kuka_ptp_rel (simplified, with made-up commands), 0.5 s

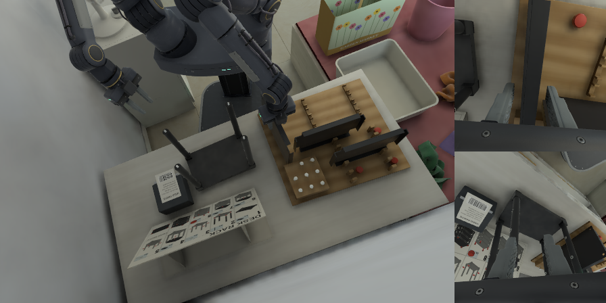R joints -21 9 -22 117 6 45 -70, 404 -172 312, 17 35 -92, -90 44 0, 34. L joints -43 61 -71 116 57 44 -33, 403 248 148, 0 -1 -100, -39 92 -1, 40. Torso joints 581. Base. Camera 852 252 1092, -34 -17 -93, -5 98 -17

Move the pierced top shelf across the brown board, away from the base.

L: PTP_REL {A1 -0.10, A2 0.09, A3 -0.01, A4 -0.04, A5 -0.08, A6 0.12, A7 0.21}
L: GRIP(0.3)
